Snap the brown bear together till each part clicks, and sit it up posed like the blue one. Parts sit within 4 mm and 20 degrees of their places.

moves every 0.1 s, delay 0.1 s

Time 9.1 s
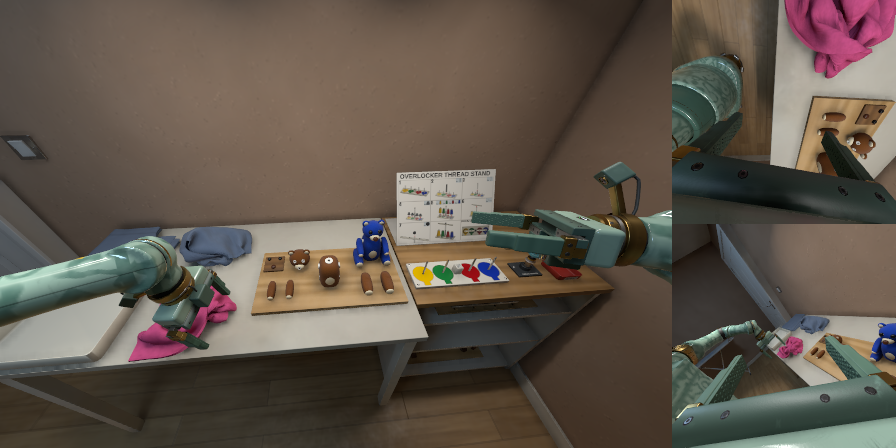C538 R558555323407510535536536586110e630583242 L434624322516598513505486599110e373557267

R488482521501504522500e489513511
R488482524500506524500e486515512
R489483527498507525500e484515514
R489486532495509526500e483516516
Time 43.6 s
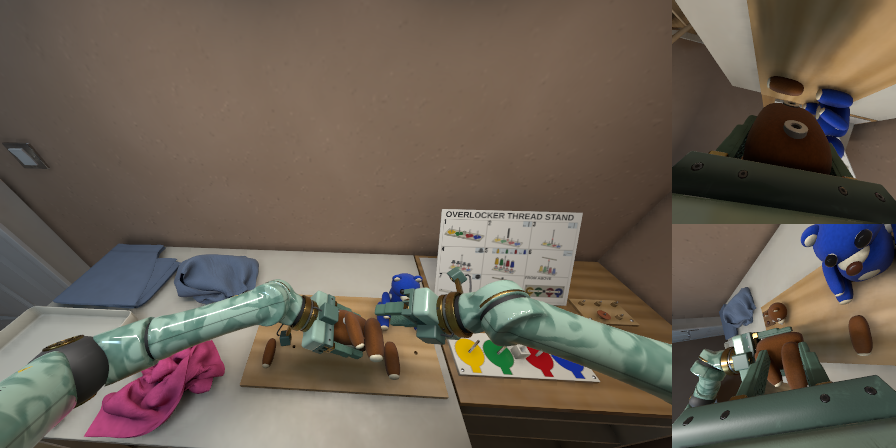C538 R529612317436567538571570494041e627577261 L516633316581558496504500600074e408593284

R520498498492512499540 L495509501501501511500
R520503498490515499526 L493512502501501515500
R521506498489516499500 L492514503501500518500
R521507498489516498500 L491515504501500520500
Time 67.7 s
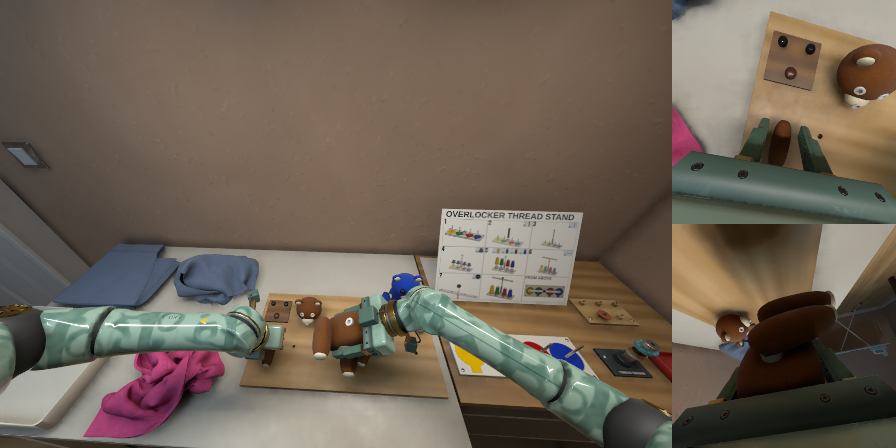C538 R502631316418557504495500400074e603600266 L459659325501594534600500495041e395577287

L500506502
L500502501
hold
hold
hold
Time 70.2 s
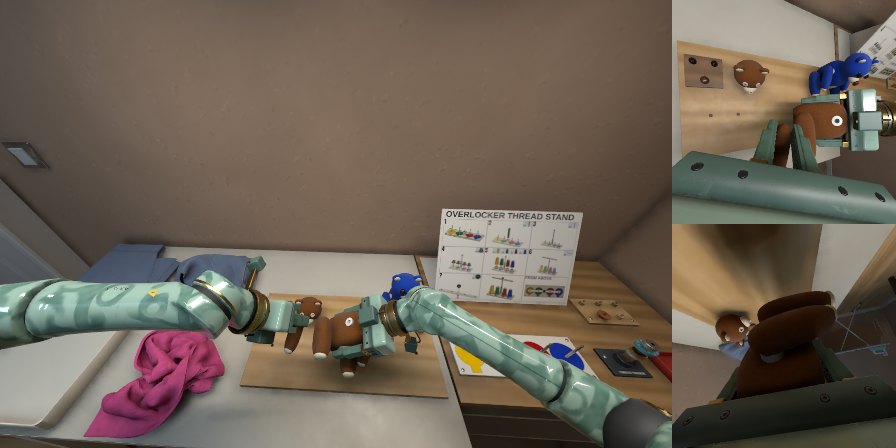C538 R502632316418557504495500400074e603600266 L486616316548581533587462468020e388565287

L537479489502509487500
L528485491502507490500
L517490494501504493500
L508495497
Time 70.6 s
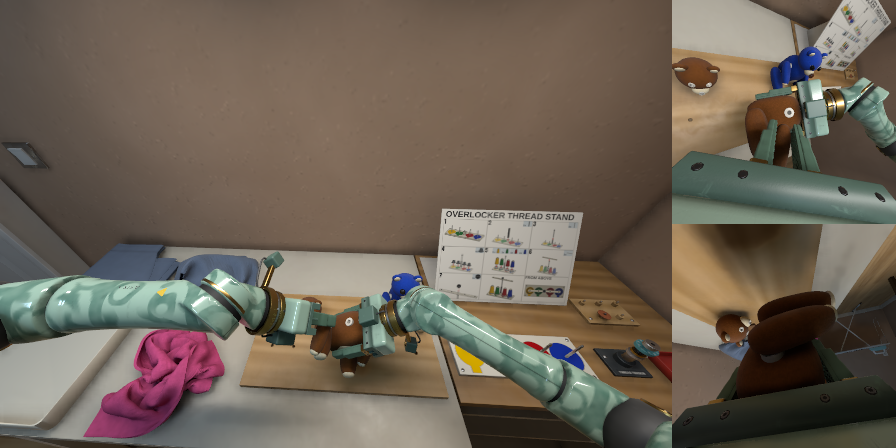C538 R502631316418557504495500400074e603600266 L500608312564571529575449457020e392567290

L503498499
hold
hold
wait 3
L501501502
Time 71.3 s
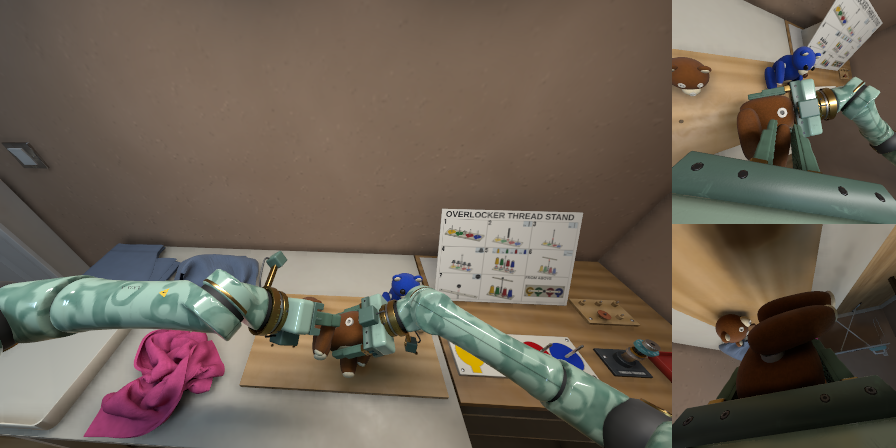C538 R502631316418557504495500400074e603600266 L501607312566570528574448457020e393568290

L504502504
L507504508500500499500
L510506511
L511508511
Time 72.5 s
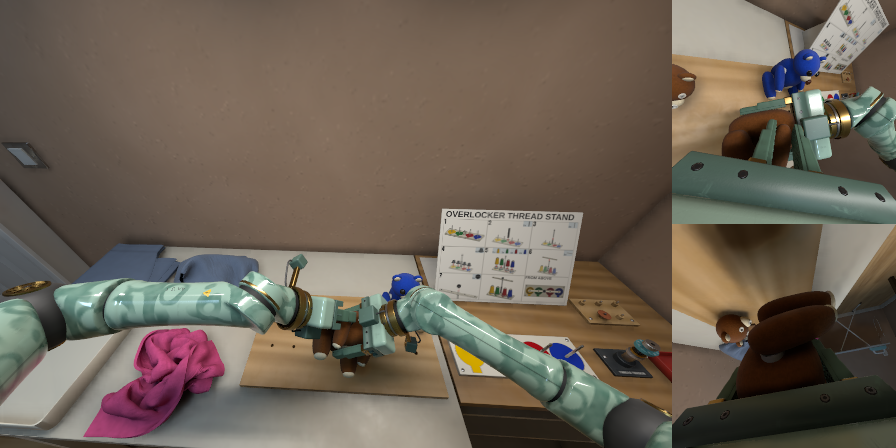C538 R503632316418557504495500400074e603600266 L509615318566569529574448457022e402574294

hold
hold
L503503500
L505506500500500501500
L508509499
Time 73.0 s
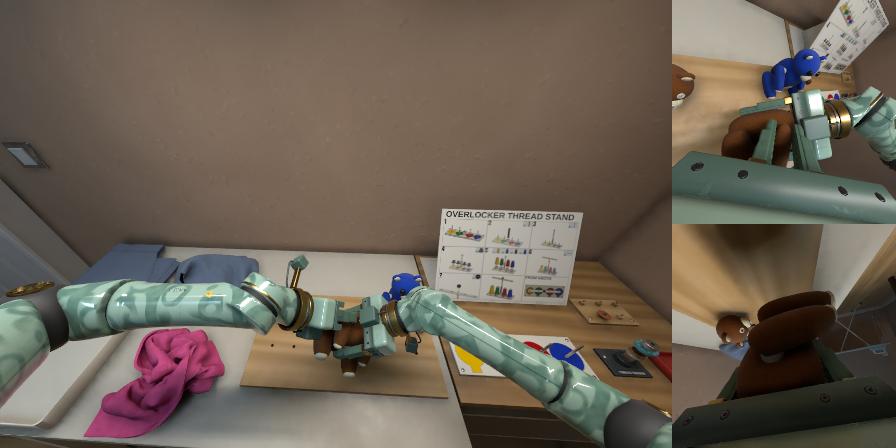C538 R503632316418557504495500400074e603600266 L510616318566569529574448457022e402574294

L509512499500500502500
L510513499499500502500
L509514499499500502500
L508512499
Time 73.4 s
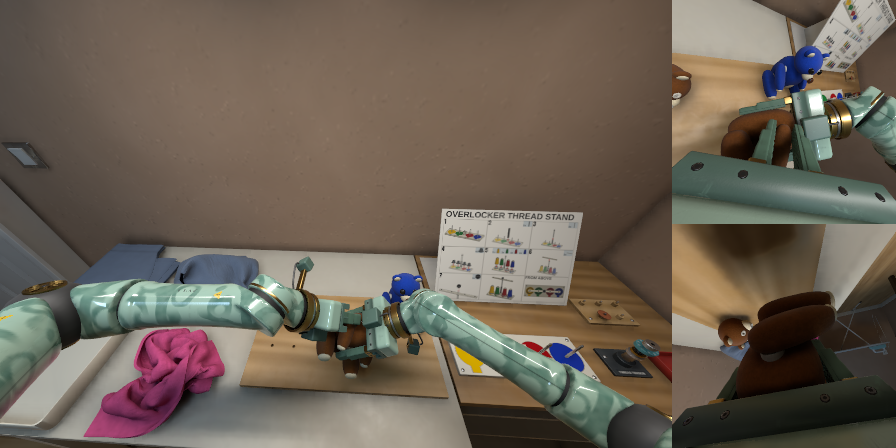C538 R504634316417556504495500400074e604601265 L512618318564571529575449457022e405575295

L506510499
L503506499500500500500
L500501500500500499500
L497497500500500498500
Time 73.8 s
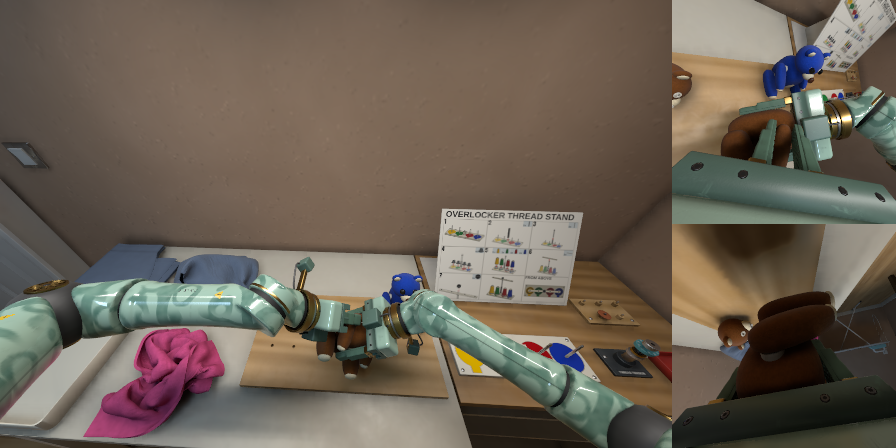C538 R504633316418556504495500400074e604601265 L511617318564571529575449457022e404575295

L495495500500500498500
L495495500500500498500
L496495500
hold
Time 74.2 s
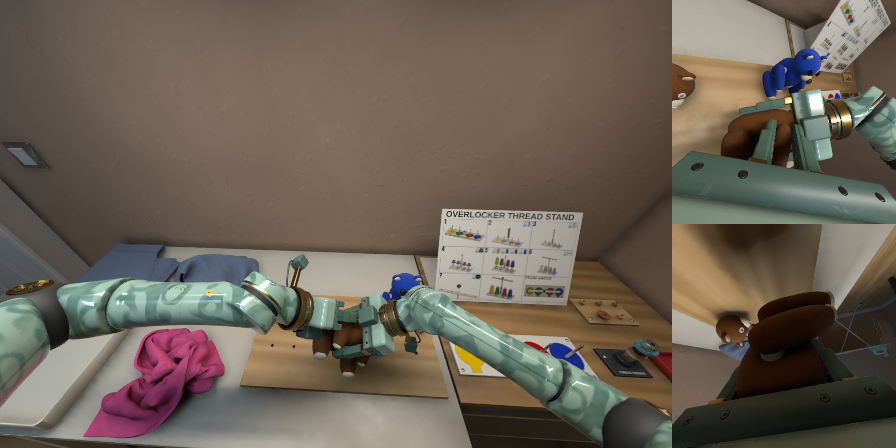C538 R502632316419558504495500400074e603600267 L510615318566569529574448457022e402574295

hold
hold
L499498500500500499510
L499498500500500499508
hold
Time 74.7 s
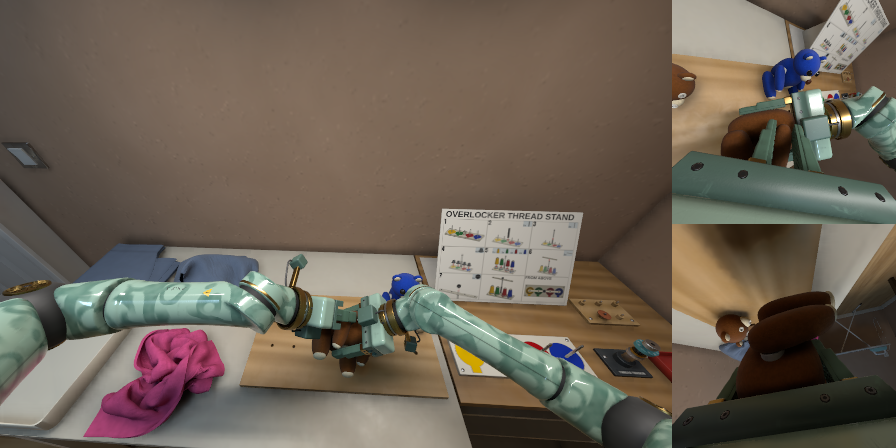C538 R502631316419558504495500400074e603600267 L509615318566569529574448457032e402574294

hold
L499497499
L497495499
L493490500
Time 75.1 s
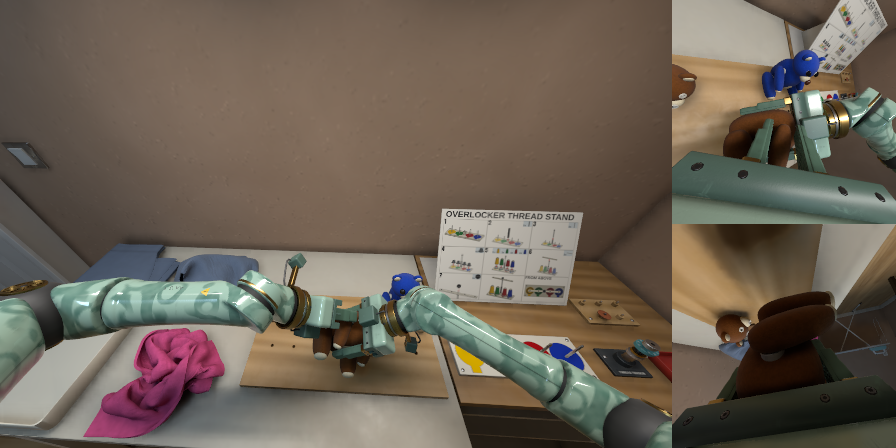C538 R502632316418557504495500400074e603600266 L509614318566569529573447457030e401573294

L489485500
L484483501500500501500
R501500499500500499500 L478484503500500503500
R503502499500500497500 L471492507499500506497
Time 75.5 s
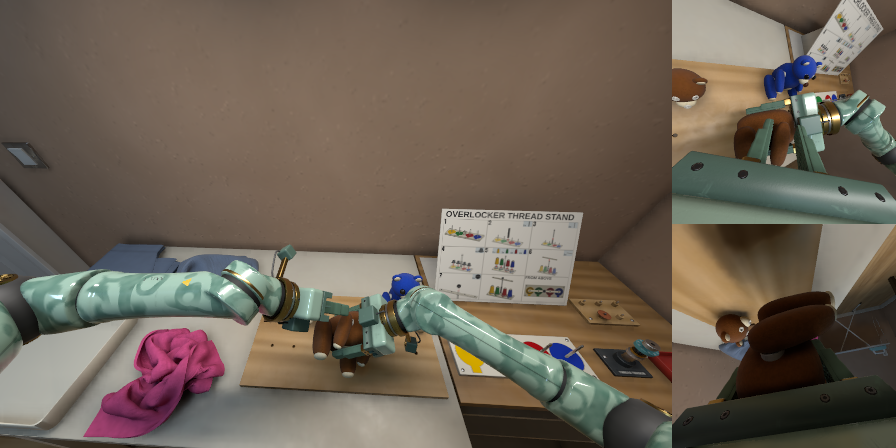C538 R503632316418558504495500400074e603600266 L502607319565570529574449457030e395566292

R506505500500500493500 L464504512499499509500
R510509500499500489500 L457515516499499512500
R514512500499500485500 L452521518498499513500
R516514500499500482500 L450524519498499514500
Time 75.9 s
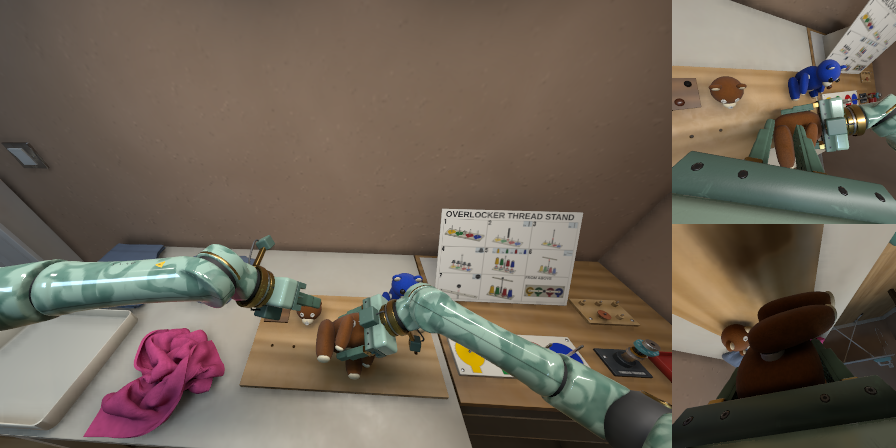C538 R506635316426567504495500400074e604599268 L487611324555578529581458459027e389561289

R517515499499500480500 L450525519498499515500
R518515499499500480500 L450524520498499516500
R519514500499500480500 L450524520498498515500
R519514500499500481500 L450524520499498515500
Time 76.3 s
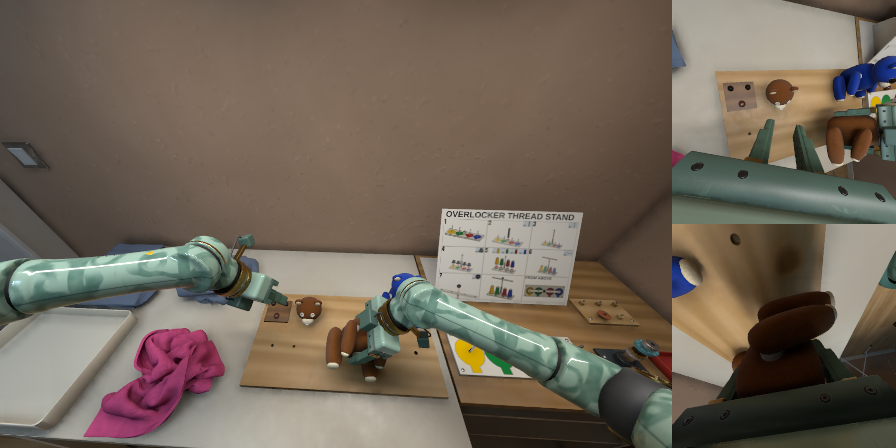C538 R513641316447585503495501400074e604594274 L466621332537589527589475461027e384558284

R519514500499500480500 L449524519499499515500
R518514499499500480500 L452522518499499515500
R518512499499500480500 L458520516499499513500e502497503
R518512499498500481500 L468515513499499510500e502498503
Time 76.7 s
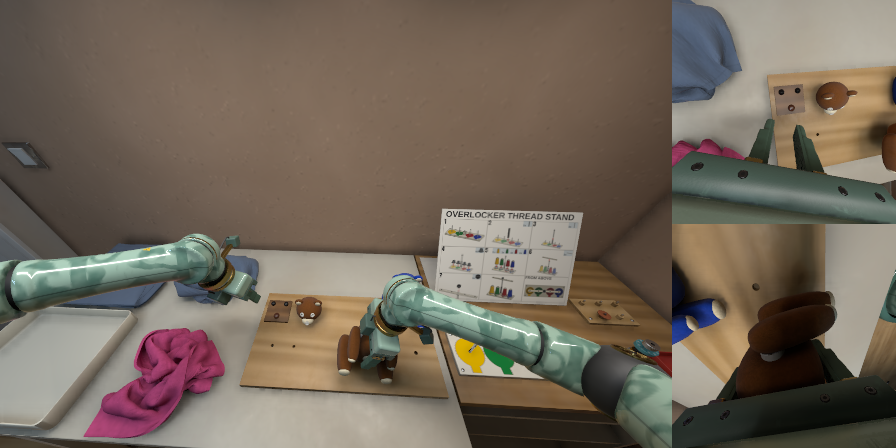C538 R522648316477597502494501400074e599590281 L443632341515596525593495463027e383557283

R517512499498500483500 L480508508499499507500
R514513499499500486500 L489505503
R510512500500499490500
R506511499500499494500 L499500500
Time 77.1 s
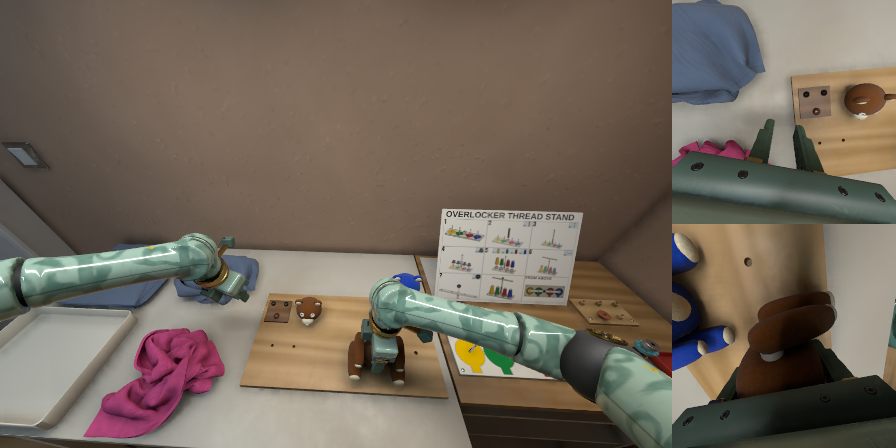C538 R528654316497600501495500400074e595589285 L437635343509597524593500464027e383557283

R503510499500500497500
R501509499
R500506500
R499503500
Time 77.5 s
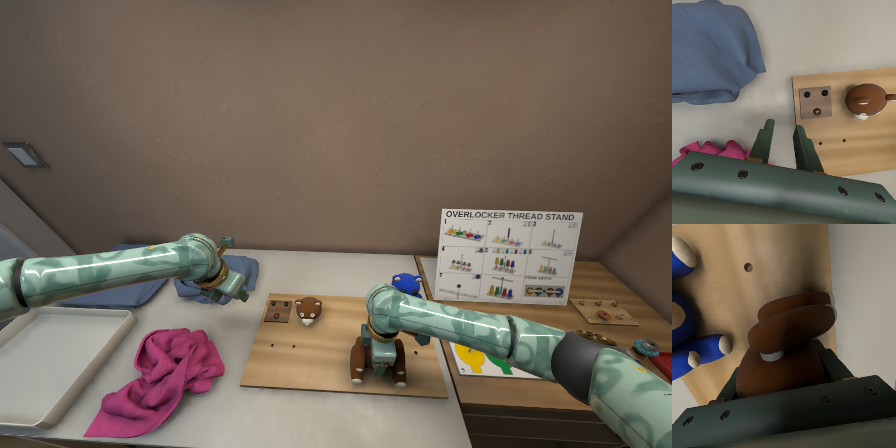C538 R529657316500600501495501400074e593591284 L437635343509597524593500464027e383557283

hold
hold
hold
R500502499500500501522
hold
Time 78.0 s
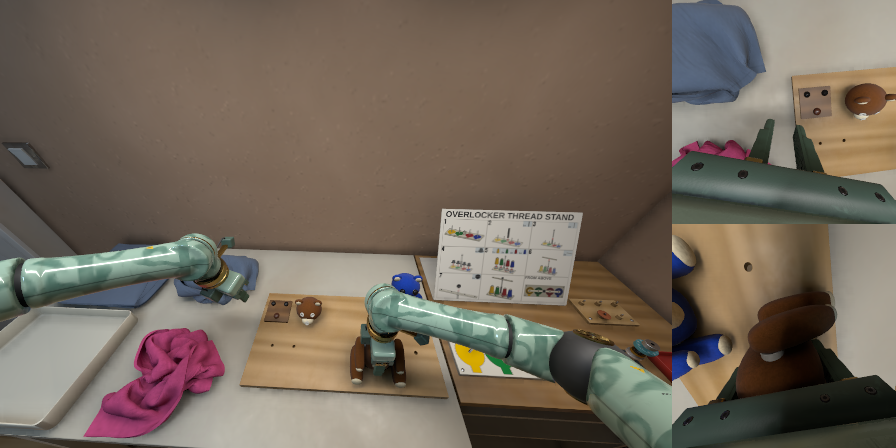C538 R528657316501600500495500400076e593591285 L437635343509597524593500464027e383557284

hold
hold
R500499499
R500493499
R500481500
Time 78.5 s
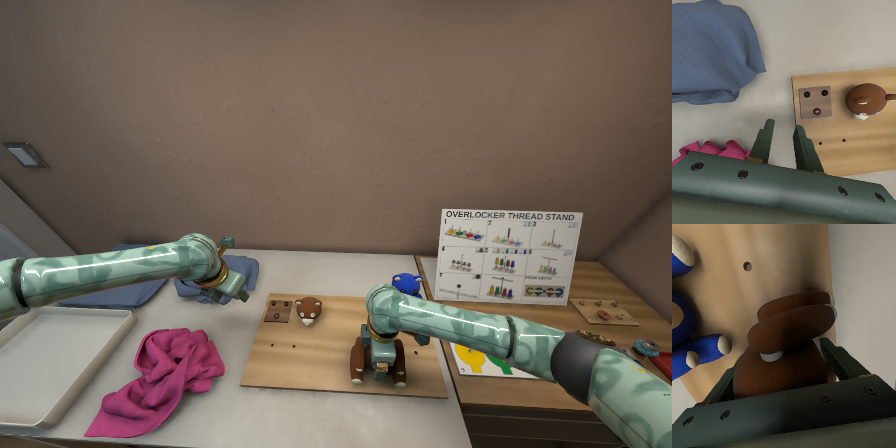C538 R528657316500600500495500400096e593591284 L438635343509597524593500464027e383557284

R500468500
R499460501500499500500
R498456501500498499500e504480512
R496461502501495498503
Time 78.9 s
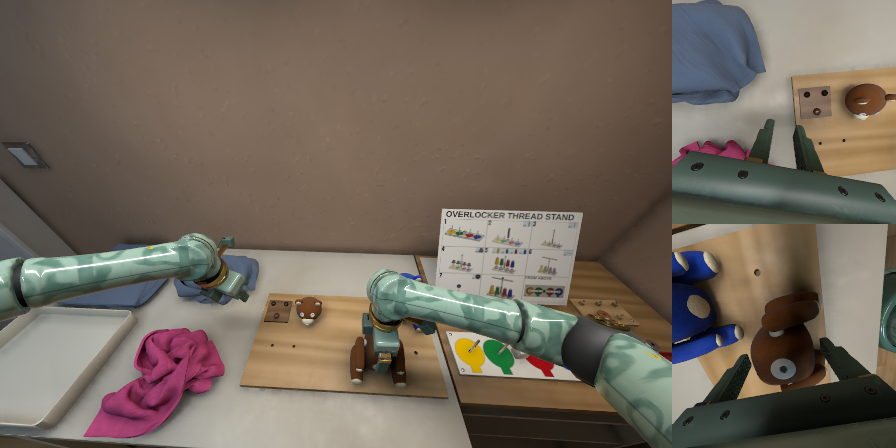C538 R528644316500600501496501400096e595585288 L437635343509597524593500464027e383557284

R493471504502491498500
R490483506503487497500
R487492508504484495500
R486497509505483495500
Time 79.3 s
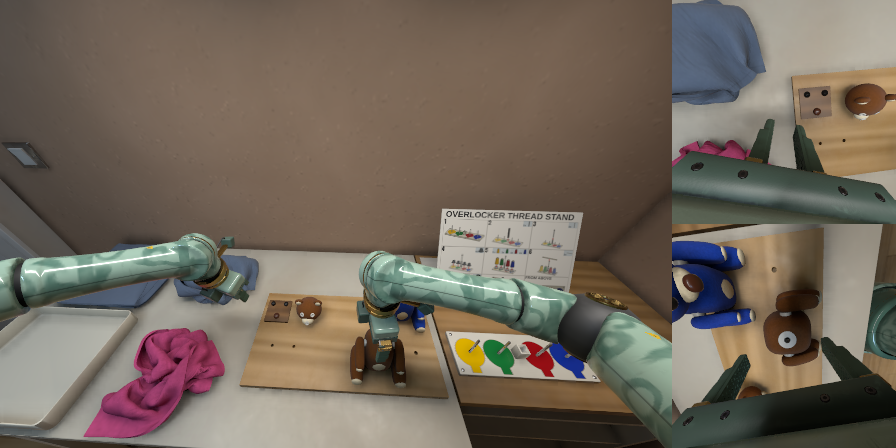C538 R525633318504600505510504401099e593579293 L437635343509597524593500464027e383557284

R486499509505482495500
R486499509504482495500
R485499509505482495500
R485499508505482495500
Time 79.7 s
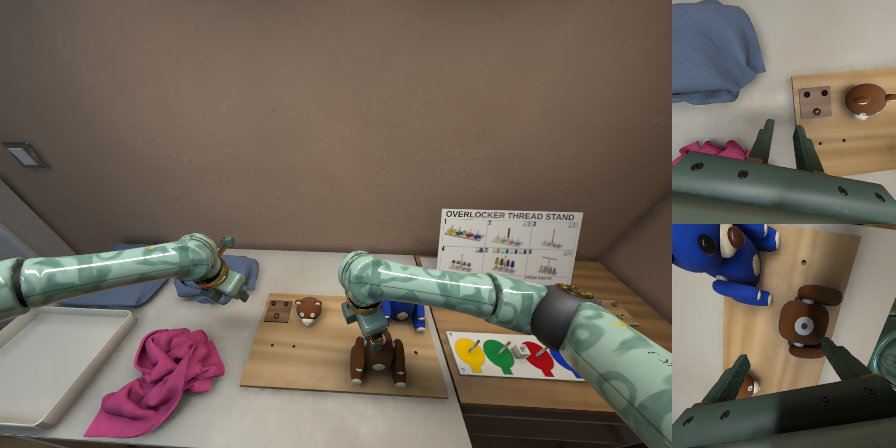C538 R518632323510599514539509409099e583578297 L437635343509597524593500464027e383557284

R485499508505482495500
R486498509505482495500
R486498509505482495500
R485498509505482495500
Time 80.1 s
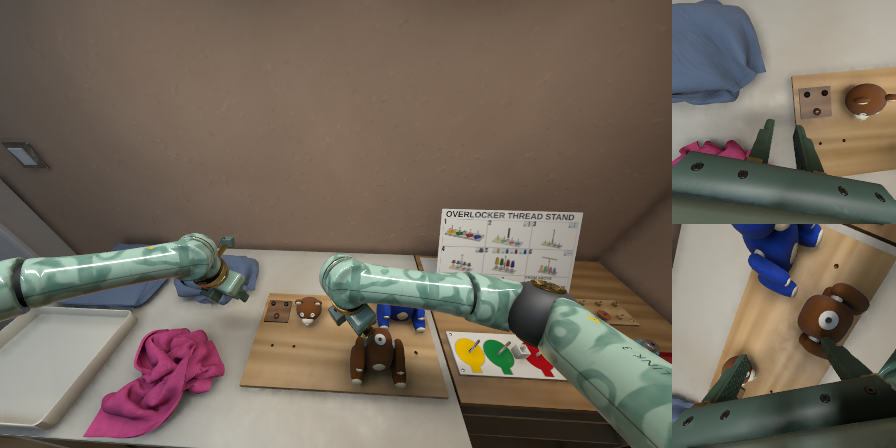C538 R513632326512597523560511421099e578578298 L437635343509597524593500464027e383557284

R485498509505482495500
R485499509505482495500
R484499509504482495500
R483500509504482495500
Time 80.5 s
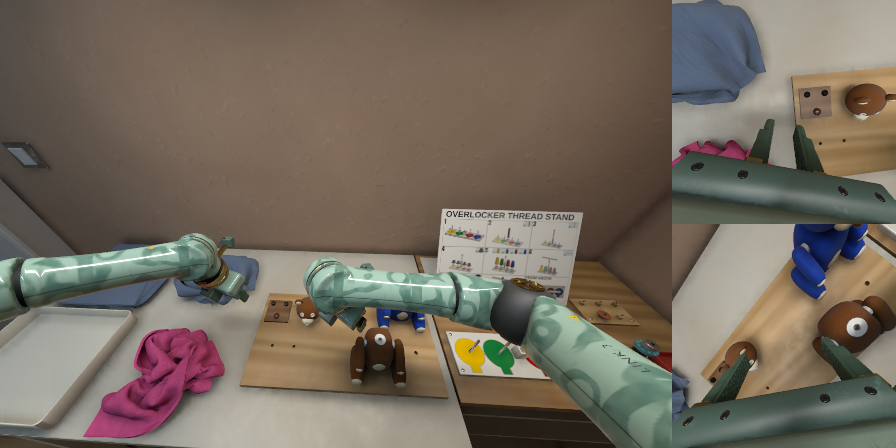C538 R506632330512594532580510440099e572578299 L437635343509597524593500464027e383557284

R481501510505482496500
R478505512505482496500
R474508514505482495500
R472510515505482495500
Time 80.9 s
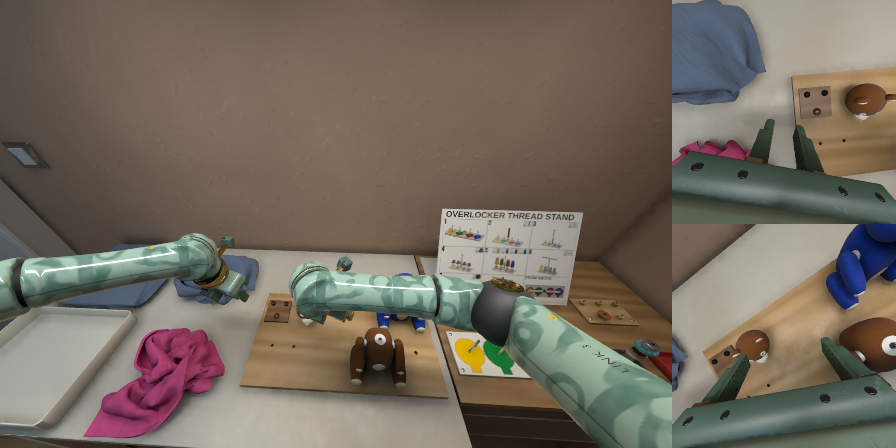C538 R498633335509591541593507464099e565579299 L437635343509597524593500464027e383557284

R470512515505482496500
R473511513504484496500
R477509511504487497500
R484506508503491498500
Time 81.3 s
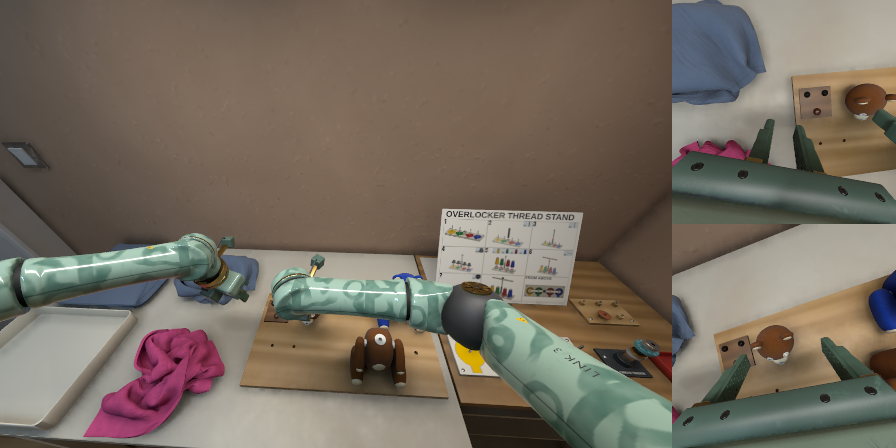C538 R486638341505587548599501488099e554580298 L437635343509597524593500464027e383557283

R491503504501495500500
R497501501501498500500
R499500500
hold
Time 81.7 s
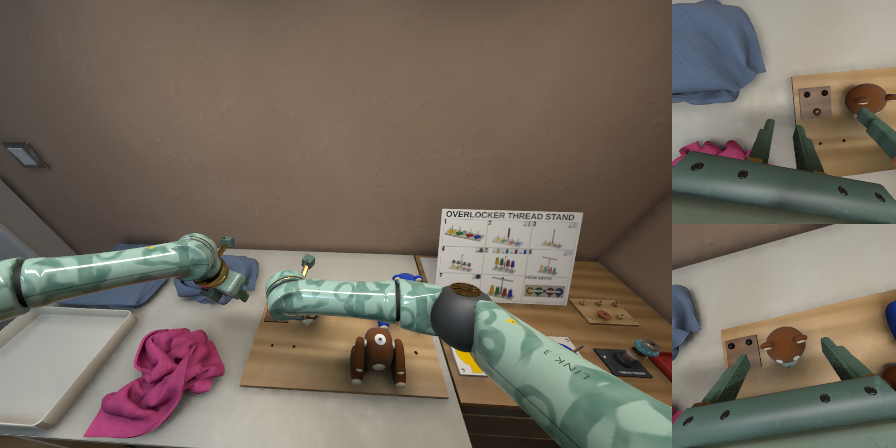C538 R482639343503586551600500495099e550580297 L437635343509597524593500464027e383557283

hold
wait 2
R500503501
R500508503
R501513506499499501500
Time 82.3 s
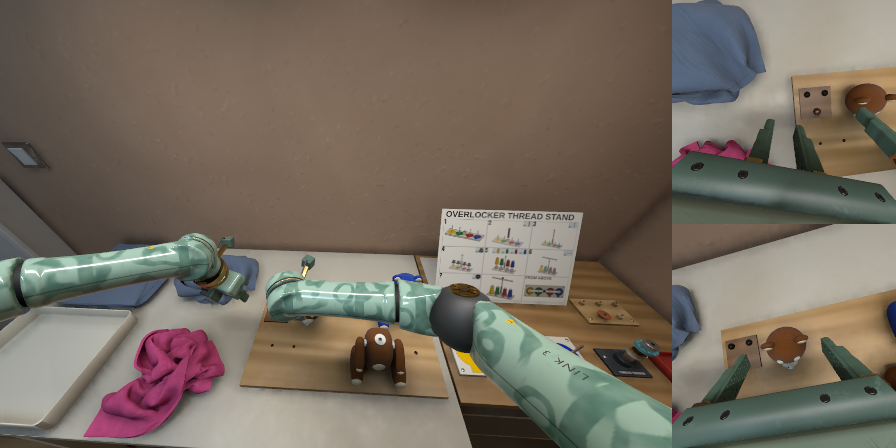C538 R482640343503586551600500494099e550580297 L437635343509597524593500464027e383557284

R501517509
R501518510
R500516508
R501511506
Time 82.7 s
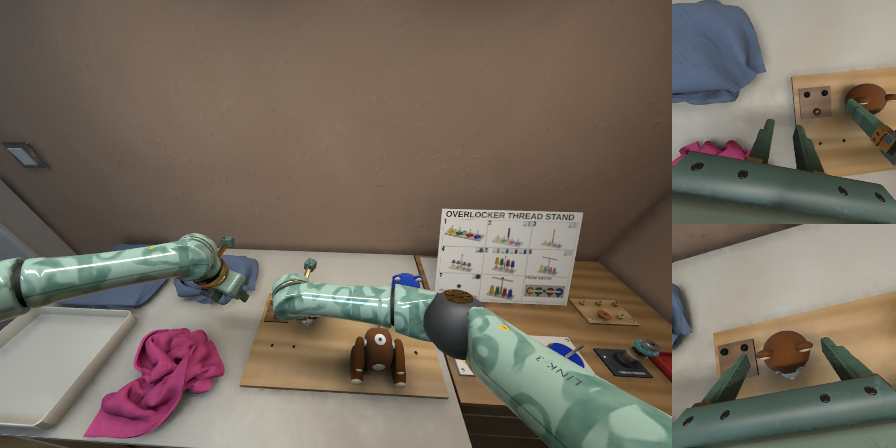C538 R482647347502587550600501495099e548582296 L437635343509597524593500464027e383557283

R500505503
R500502501
hold
hold
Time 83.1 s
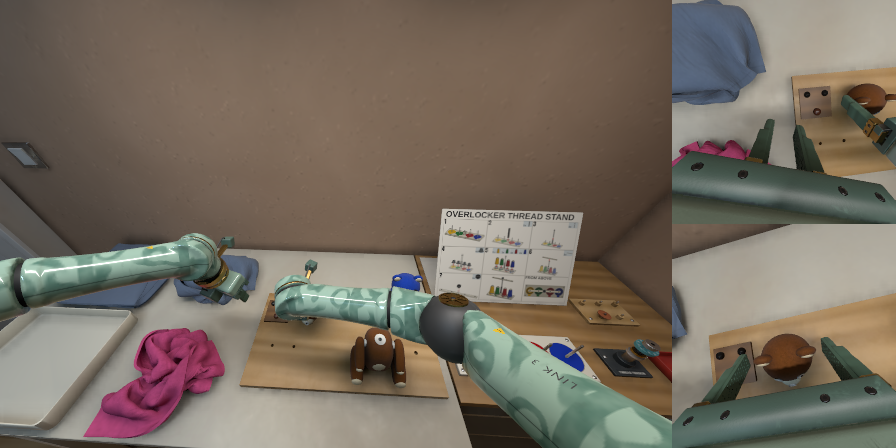C538 R482649348502587550600501495099e547583295 L437635343509597524593500464027e383557283

hold
R500499500500500500460
R500499500500500500460
R500499500500500500460
R500500500500500500490
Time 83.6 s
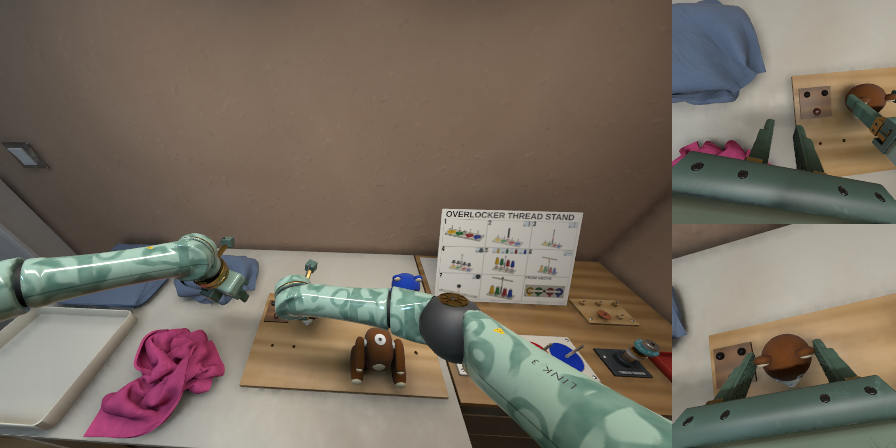C538 R482649348502587550600501495076e547582295 L437635343509597524593500464027e383557283

R501498500500500500490
R501496499501500500490
R500492500501500500490
R500488500
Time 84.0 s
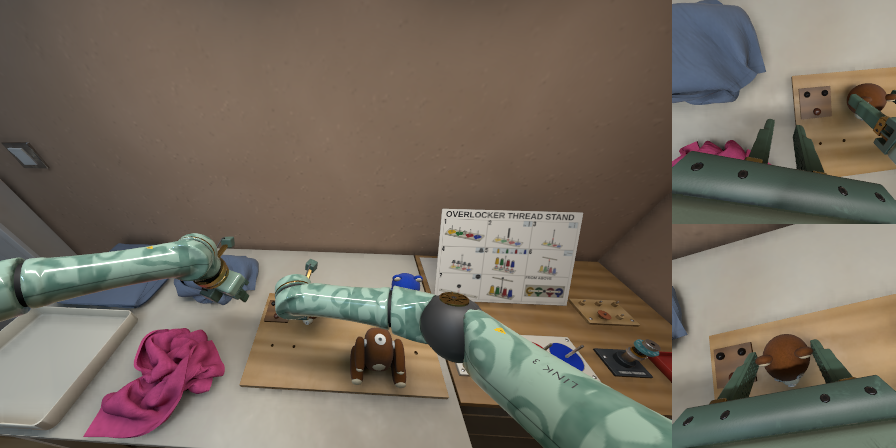C538 R483649348502586550600501495072e547582295 L438635343509597524593500464027e383557283

R500485499499501500500
R502485498498502501500
R504488496496504502500
R507492494493508503500
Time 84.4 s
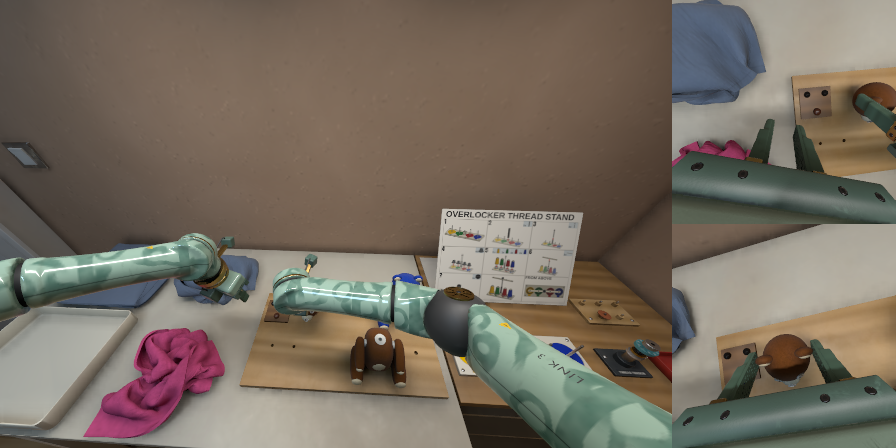C538 R483643348502587549600501494072e549581297 L438635343509597524593500464027e383557283

R509497491491511504500
R511501489489512505500
R512504488488513506500
R512504488488514506500 L502500500
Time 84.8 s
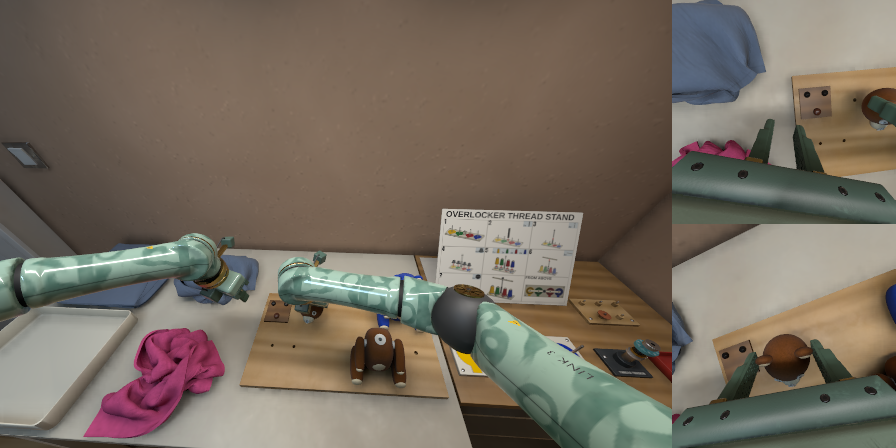C538 R486642345503592538598505480072e552581297 L438635343509597524593500464027e383557283

R512504487488514506500 L505503501
R512503487487514506500 L510506503
R511503488487514506500 L516510505
R511503488488514506500 L522513508
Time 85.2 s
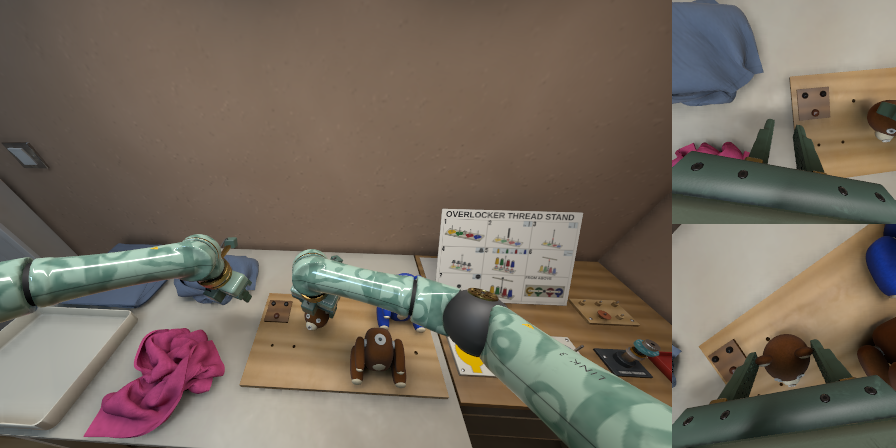C538 R491644340500598521591509459072e557582297 L440636344509597524593500464027e385558285

R511503488488514506500 L526516509
R511502488488514506500 L528517509
R510503489488513506500 L529517509
R507505491489511506500 L528517509
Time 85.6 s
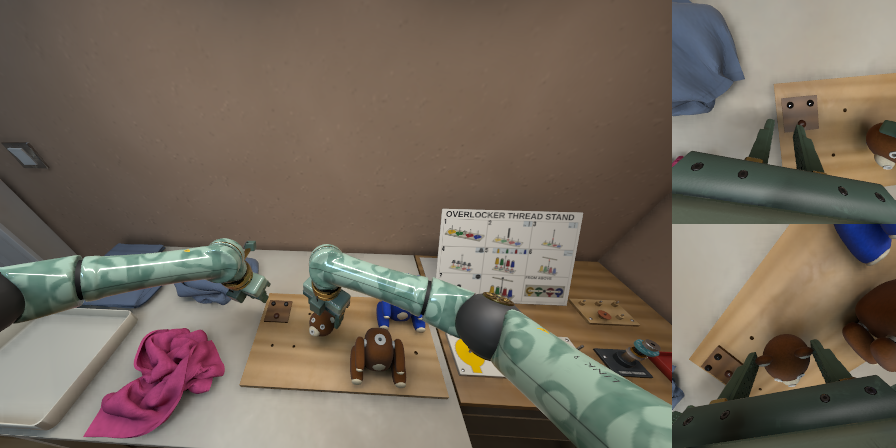C538 R496645335493600504579508440072e562584296 L450643348509597524593500464027e393563292

R505508493490510505500 L525515509
R502509495492509504500 L521513507500499500500
R500510497494508503500 L516509505
R500510498495506503500 L509505503
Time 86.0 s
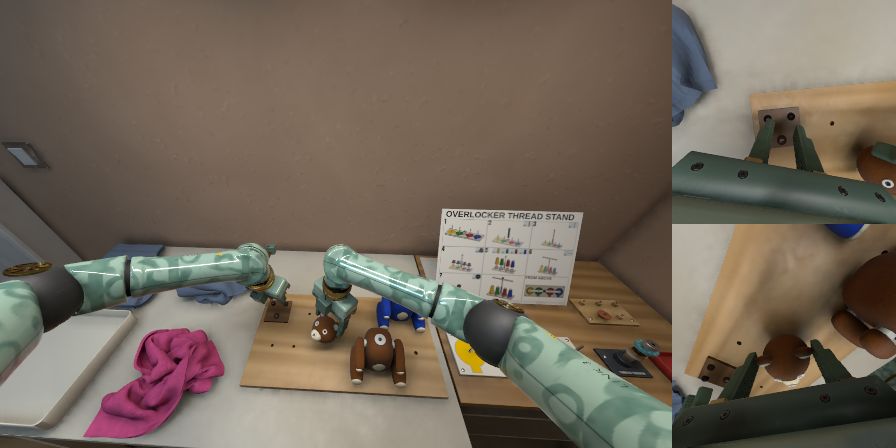C538 R498648332485598491569503428072e565587295 L460650351509597524593500464027e403568298

R500508498496504502500 L504502501
R499504499498503501500
R499502499499502501500
hold
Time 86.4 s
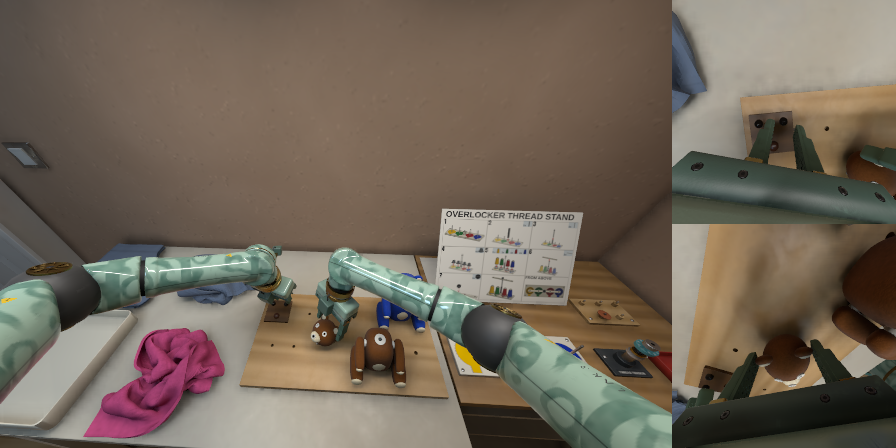C538 R498651332482597486564501423072e564588294 L463651353509597524594500465027e406569299

hold
hold
R499501499500499499509 L500503501
L501507501
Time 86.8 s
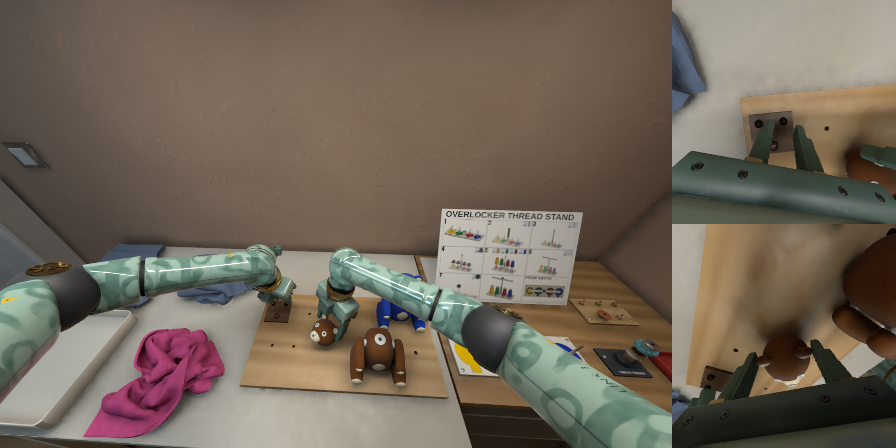C538 R498651332481597486563501422072e564588294 L463652353509597524594500465027e406569299

L501512502
R500502500500500500509 L501515503
L501514504
R500501499500500500509 L501512503
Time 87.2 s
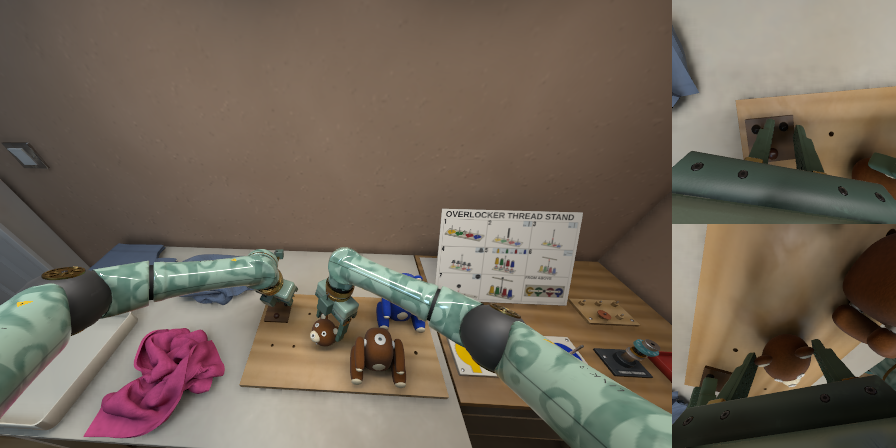C538 R498651332481597485563500423075e564588294 L463657354509597524594500465027e408572299

R500501499 L500507502
L501503501
hold
hold
